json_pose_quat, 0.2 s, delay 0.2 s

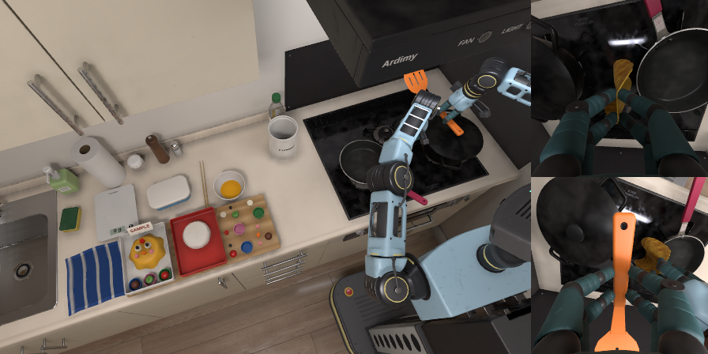R 529 -236 1150, 15 5 -99, -30 96 0, 15, tips 18 -13 130, 19 18 131, -19 15 131, -19 -14 131. L 534 -127 1055, 6 -13 -99, 12 99 -12, 0, tips 19 4 132, 19 -9 133, -19 -8 132, -19 6 131. Base. Camera 45 521 2061, 44 -9 -89, -29 -95 -5
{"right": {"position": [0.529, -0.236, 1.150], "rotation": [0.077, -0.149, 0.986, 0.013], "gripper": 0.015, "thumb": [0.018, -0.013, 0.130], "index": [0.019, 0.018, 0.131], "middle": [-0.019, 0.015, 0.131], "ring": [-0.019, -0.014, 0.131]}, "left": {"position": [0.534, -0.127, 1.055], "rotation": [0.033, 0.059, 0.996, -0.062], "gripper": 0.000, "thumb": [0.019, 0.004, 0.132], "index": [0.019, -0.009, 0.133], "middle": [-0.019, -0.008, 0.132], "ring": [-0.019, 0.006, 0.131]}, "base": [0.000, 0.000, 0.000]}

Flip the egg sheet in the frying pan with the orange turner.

{"right": {"gripper": 0.000, "thumb": [0.019, 0.014, 0.115], "index": [0.020, -0.024, 0.102], "middle": [-0.018, -0.028, 0.099], "ring": [-0.018, 0.026, 0.102]}, "left": {"thumb": [0.019, -0.010, 0.125], "index": [0.019, 0.012, 0.122], "middle": [-0.019, 0.012, 0.122], "ring": [-0.019, -0.012, 0.122]}}
